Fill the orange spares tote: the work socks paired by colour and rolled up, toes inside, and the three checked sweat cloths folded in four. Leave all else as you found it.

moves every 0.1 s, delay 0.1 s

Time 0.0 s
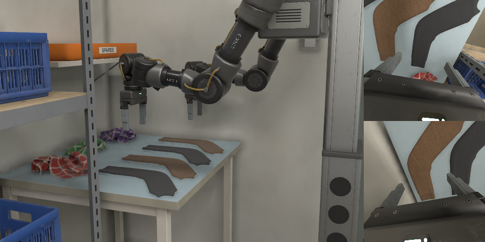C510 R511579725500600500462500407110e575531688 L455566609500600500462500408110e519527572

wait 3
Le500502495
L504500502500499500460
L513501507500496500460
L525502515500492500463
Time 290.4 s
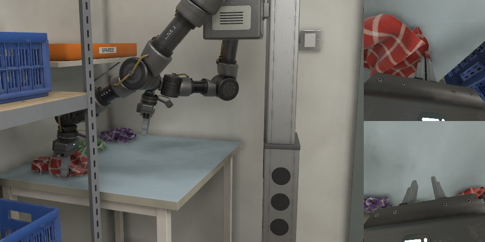C510 R457586672482598501496500400035e540541690 L393608604486599502487500401002e464518576

R516490527502493501500 L517461508502500503500
R517490527502493501500 L521456513503501505500
R515493522502493501500 L524458517504501506500
R514496518501493501500 L525460520504500506500
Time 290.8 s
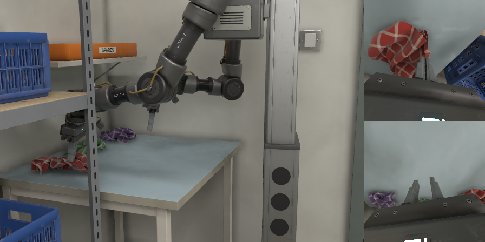C510 R463582682481598502505503400028e546541694 L399593608481598505487502401002e477528572

R513496518501493501500 L525461520504500506500
R513496517501493501497 L524461520504500506500
R514496517501493501500 L525461520504500506500
R514496517501493501500 L525461521504500506500
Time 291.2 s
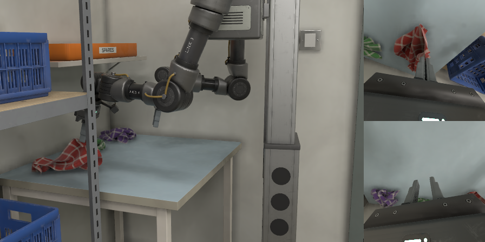C510 R468581688479598501515504401028e554541693 L409578615473596510486506401002e489534571

R514496517501493501500 L525461521504500506500
R512496515501493501500 L523461523505500506500
R510496513501494501500 L522462525507500506500
R509497511501494501500 L521463528508500507500
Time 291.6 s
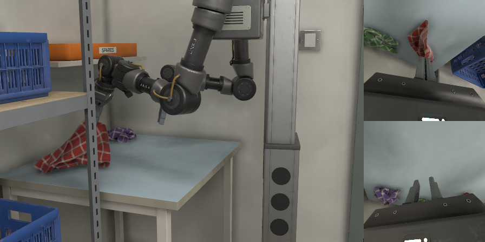C510 R474579695477597500525505403025e561541687 L419561625464592517486512402002e495537569

R509497510501494501500 L520463529508500507500
R509497510501494501500 L519463529509500507500
R509497510501495501500 L519463529509500507500
R509498511500495501500 L520462530509499507500
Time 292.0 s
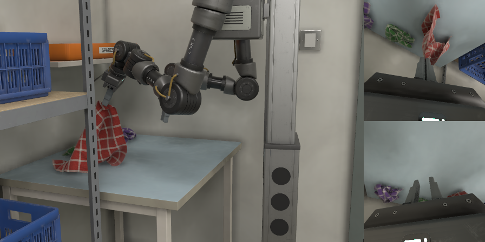C510 R477578699476597499532507406025e563541682 L427546637455585527484522404002e494536568

R509498511500494501500 L520462530509499507500
R508497510501494501500 L520463531510500506500
R508497508501495501500 L520465532510500505500
R507497507501495501500 L521467534511500505500
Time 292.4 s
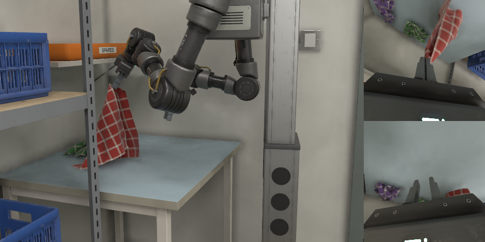C510 R480577703475597497539508408025e563540675 L435532648447577536483533407002e484532567

R506497506501495502500e501499493 L521469535511501504500
R504498504501496501500 L518474531510501503500
R503498502500497501500 L515480525508501502500
R502499502 L510487516505500501500
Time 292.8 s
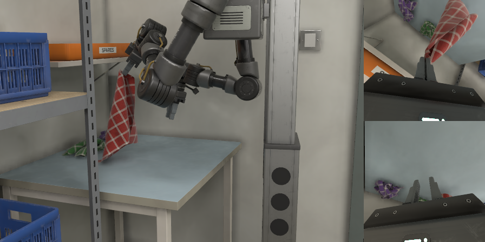C510 R482576705473596496544509411025e563540673 L442521660444569546481543412002e475527571

R501499501 L506492510503500501500
hold
hold
L500500500
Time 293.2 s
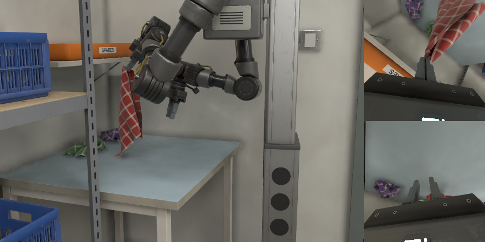C510 R483575705473596496545509411025e563540672 L444519663443567548481545413002e473526572

hold
hold
hold
hold
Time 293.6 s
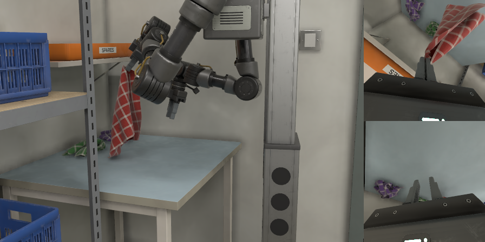C510 R483575705473596496545509411025e563540672 L444519663443567548481545413002e473526572

hold
hold
hold
hold
